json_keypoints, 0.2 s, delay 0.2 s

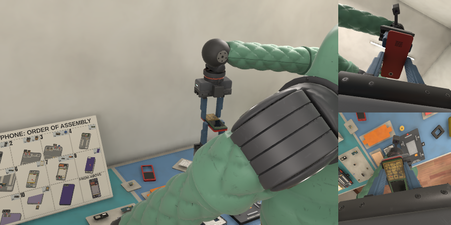R 586 -262 349, 0 0 -100, -47 -88 0, 41. L 561 -248 323, 0 0 100, 46 89 0, 48. Base. Camera -190 804 942, 61 -68 -41, -73 -68 4
{"right": {"points": [585.4, -261.4, 468.8, 600.2, -234.8, 348.7, 571.3, -289.0, 348.8]}, "left": {"points": [560.8, -247.6, 202.6, 576.4, -217.7, 322.7, 545.0, -277.6, 322.6]}, "base": [0.0, 0.0, 0.000]}

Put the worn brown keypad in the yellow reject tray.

{"right": {"points": [585.6, -261.6, 510.0, 599.7, -236.0, 389.9, 572.1, -288.0, 390.0]}, "left": {"points": [560.8, -247.5, 203.0, 574.1, -222.0, 323.0, 547.4, -273.0, 323.0]}, "base": [0.0, -0.1, 0.000]}
